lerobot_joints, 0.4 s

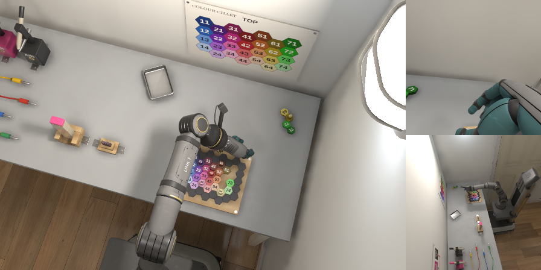R joints 9 20 8 76 -50 84 136, 523 -170 876, 41 -28 -87, -53 -85 3, 16, tips 13 20 104, 13 59 105, 6 37 62. Torso joints 274. Base. Camera 133 -147 2144, 29 8 -95, 26 -96 0
{"j1.pos": 8.9, "j2.pos": 20.1, "j3.pos": 7.8, "j4.pos": 76.1, "j5.pos": -50.3, "j6.pos": 84.4, "j7.pos": 135.6, "grip.pos": 19, "thumb_x.pos": 13.1, "thumb_y.pos": 20.0, "thumb_z.pos": 104.2, "index_x.pos": 12.9, "index_y.pos": 59.3, "index_z.pos": 105.2, "middle_x.pos": 5.7, "middle_y.pos": 36.9, "middle_z.pos": 62.1, "t1.pos": 273.6, "forward.pos": 0.0, "left.pos": 0.0, "turn_left.pos": 0.0}

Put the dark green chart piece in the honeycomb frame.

{"j1.pos": 23.1, "j2.pos": 30.8, "j3.pos": 9.5, "j4.pos": 61.4, "j5.pos": -43.6, "j6.pos": 57.6, "j7.pos": 104.4, "grip.pos": 20, "thumb_x.pos": 13.2, "thumb_y.pos": 19.7, "thumb_z.pos": 104.2, "index_x.pos": 12.8, "index_y.pos": 59.3, "index_z.pos": 105.3, "middle_x.pos": 5.7, "middle_y.pos": 37.0, "middle_z.pos": 62.2, "t1.pos": 273.6, "forward.pos": -0.1, "left.pos": -0.1, "turn_left.pos": 0.0}
